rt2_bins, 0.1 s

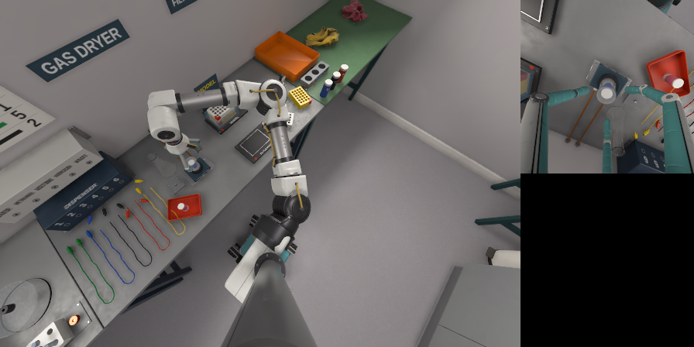R 537 -141 172, 17 1 -99, 14 99 3, 80, tips 0 -47 199, 40 23 199, -40 23 199. Camera 66 -52 892, 21 -29 -93, -81 -59 0

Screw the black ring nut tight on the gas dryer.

0 124 127 131 128 114 133 138 128 128 128 128 128 128 128 128 128
